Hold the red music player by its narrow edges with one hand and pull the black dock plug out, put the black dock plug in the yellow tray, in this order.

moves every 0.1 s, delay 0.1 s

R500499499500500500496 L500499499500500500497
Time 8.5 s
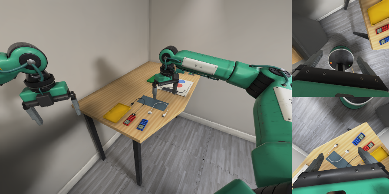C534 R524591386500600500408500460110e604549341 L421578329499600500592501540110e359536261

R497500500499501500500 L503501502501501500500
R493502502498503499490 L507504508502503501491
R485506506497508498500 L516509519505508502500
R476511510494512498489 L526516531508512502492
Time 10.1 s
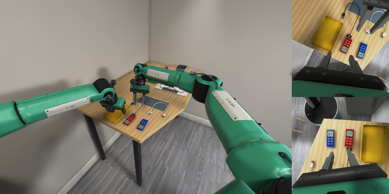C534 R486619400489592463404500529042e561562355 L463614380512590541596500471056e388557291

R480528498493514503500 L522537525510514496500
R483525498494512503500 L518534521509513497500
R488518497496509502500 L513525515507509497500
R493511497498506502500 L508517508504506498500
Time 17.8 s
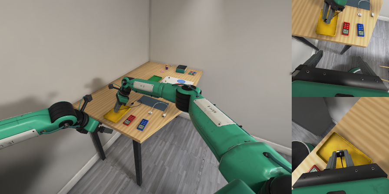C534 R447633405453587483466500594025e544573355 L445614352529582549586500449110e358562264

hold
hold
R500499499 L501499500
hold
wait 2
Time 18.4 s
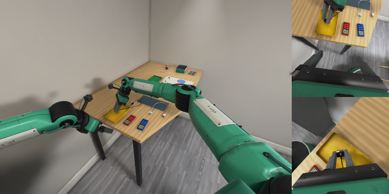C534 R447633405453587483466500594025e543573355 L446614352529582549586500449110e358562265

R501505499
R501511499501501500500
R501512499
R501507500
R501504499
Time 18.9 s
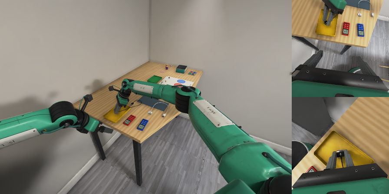C534 R447637406453587484467500594025e543575354 L446614352529582549586500449110e358562265

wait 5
R501499499
hold
hold
R501499499
hold
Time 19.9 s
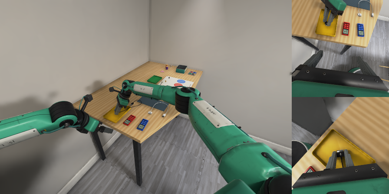C534 R448638406453587484467500594025e543576354 L446614352529582549586500449110e358562265

R501499499500500500513
hold
hold
hold
R500497499
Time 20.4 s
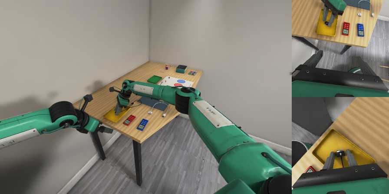C534 R448638406453587484467500594038e543576354 L445614352529582549586500449110e358562265

R500492499
R501485498500500500512
R503473496
R504462493500500500540
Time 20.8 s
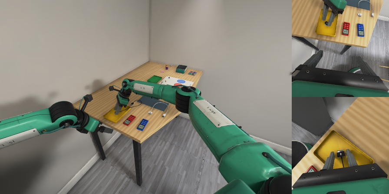C534 R448635406453587484467500594038e544574354 L446614352529582549586500449110e358562265

R507458490500500500540
R509460487500500500540e517478502
R510465486500500500540
R509471486500499500532
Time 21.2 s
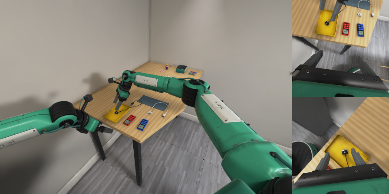C534 R450619402453587484467500594078e551565356 L445613352529582549586500449110e358562265

R507480489
R504489492
R502495495
hold
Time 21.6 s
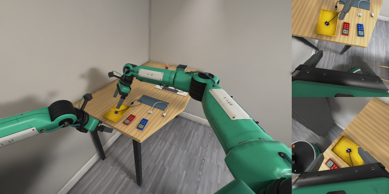C534 R453610398453587484466499594110e557560356 L445612352529582549586500449110e358561265

hold
hold
R500499499
hold
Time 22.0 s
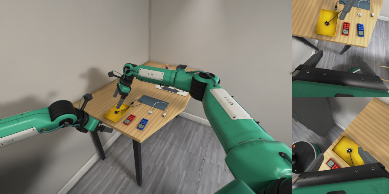C534 R453609397453587484466500594110e557560356 L445613352529582549586500449110e358561265

hold
hold
hold
hold
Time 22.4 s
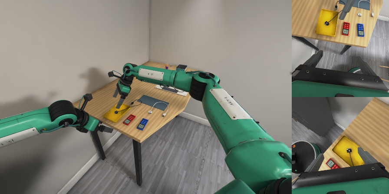C534 R453609397453587483466500594110e557560356 L446613352529582549586500449110e358561265

done
